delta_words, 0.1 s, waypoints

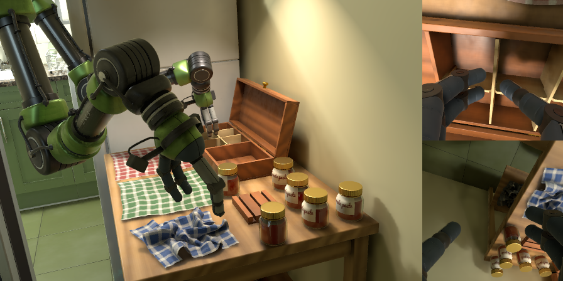R -41 309 611, 19 97 17, -67 0 75, 72, tips 0 -45 145, 12 44 147, -12 44 147. L -30 437 1363, 16 98 -6, -27 10 96, 16, tips 0 17 145, 12 -16 146, -12 -16 147. Base. Camera 522, -2 33 94, 100 7 0

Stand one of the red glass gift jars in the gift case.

R right 0 tipaway 0 close 1t500499500i500501500m500501500 L up 1 tipaway 0 open 1t500500500i500500500m500499500 B500500500
